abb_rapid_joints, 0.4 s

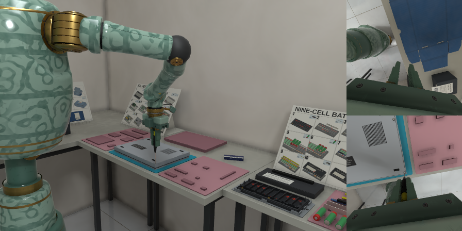R joints 82 56 -119 103 90 -63 -91, 390 -318 120, 2 0 -100, -31 -95 -1, 12. L joints 42 90 -71 131 90 -79 18, 264 386 199, 1 0 -100, 76 65 1, 22. Torso joints 468. Base. Camera -633 -884 506, 88 42 -22, 43 -90 1
T_ROB_R: MoveAbsJ [82.2,56.2,-119.4,102.7,89.7,-63.5,-90.9], vmax, fine, tool0;
T_ROB_R: g_MoveTo 12.1;
T_ROB_L: MoveAbsJ [42.0,89.5,-71.3,130.6,89.7,-78.6,18.2], vmax, fine, tool0;
T_ROB_L: g_MoveTo 22.2;
Set_torso [467.6];
Set_base [0.0,0.0,0.0];

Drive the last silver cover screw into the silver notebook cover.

T_ROB_R: MoveAbsJ [82.6,55.8,-119.5,102.0,91.3,-63.2,-145.9], vmax, fine, tool0;
T_ROB_R: g_MoveTo 0.4;
T_ROB_L: MoveAbsJ [42.1,89.7,-71.2,130.9,89.9,-78.7,18.3], vmax, fine, tool0;
Set_torso [466.3];
Set_base [-0.1,0.0,0.0];
